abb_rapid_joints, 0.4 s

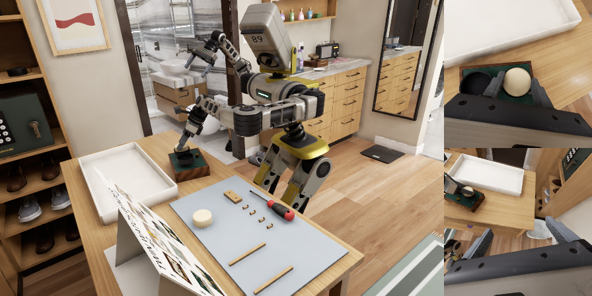R joints 92 116 -34 129 -64 87 -9, 266 -392 1155, 73 7 -68, 38 -86 33, 110. L joints 92 13 -91 101 -120 74 68, 479 -74 923, 52 -26 -81, -44 -90 0, 54. Torso joints 328. Base. Camera 751 995 1408, -36 -83 -43, -90 43 -8
T_ROB_R: MoveAbsJ [92.2,116.2,-34.4,128.7,-63.8,87.3,-8.6], vmax, fine, tool0;
T_ROB_R: g_MoveTo 110.0;
T_ROB_L: MoveAbsJ [92.5,12.5,-90.5,101.4,-120.3,74.0,67.8], vmax, fine, tool0;
T_ROB_L: g_MoveTo 54.4;
Set_torso [327.9];
Set_base [0.0,0.0,0.0];

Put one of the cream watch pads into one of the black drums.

T_ROB_L: MoveAbsJ [91.9,12.5,-91.0,101.4,-121.0,73.6,68.2], vmax, fine, tool0;
T_ROB_L: g_MoveTo 44.4;
